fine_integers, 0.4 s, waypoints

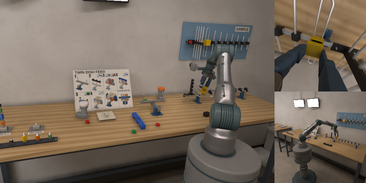R 479 -594 138, 28 -12 -95, 41 91 1, 42. Base. Camera -312 943 631, 67 -67 -33, -69 -72 5
47915,-59446,13838,5944,27688,-819,4224,0,0,0

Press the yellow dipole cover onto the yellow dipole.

47893,-59489,12562,5995,27651,-897,3266,-4,-5,-2
